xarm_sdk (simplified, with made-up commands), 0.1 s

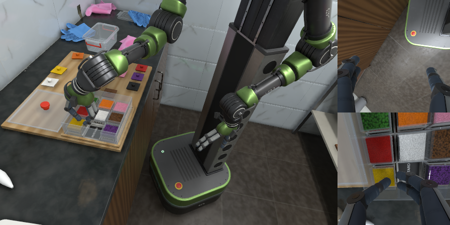R 606 60 940, 5 -3 -100, -85 52 -6, 10, tips 0 -14 144, 12 13 146, -12 13 147. L 122 223 787, 38 0 -93, -93 0 -38, 126, tips 0 75 145, 12 -74 147, -12 -74 147. Base. Camera 597 633 1537, -35 -61 -71, -91 39 12
right.set_servo_cartesian([606.1, 60.1, 940.2, -176.4, 0.0, -121.2])
right.set_gripper_position(68)
right.move_thumb(0.0, -14.2, 144.3)
right.move_index(11.5, 12.9, 146.4)
right.move_middle(-11.5, 13.0, 146.7)
left.set_servo_cartesian([122.2, 222.6, 786.8, -158.0, 0.0, -89.9])
left.set_gripper_position(850)
left.move_thumb(0.0, 75.2, 145.4)
left.move_index(11.5, -74.1, 146.5)
left.move_middle(-11.5, -74.1, 146.5)
base.move(0.0, 0.0, 0.0)

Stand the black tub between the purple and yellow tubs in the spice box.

right.set_servo_cartesian([594.9, 13.8, 963.5, -178.3, -0.1, -120.9])
right.set_gripper_position(81)
right.move_thumb(0.0, -14.6, 145.2)
right.move_index(11.5, 13.0, 146.4)
right.move_middle(-11.5, 14.3, 146.7)
left.set_servo_cartesian([122.1, 222.5, 786.8, -157.9, 0.1, -89.9])
base.move(0.0, -0.2, 0.0)
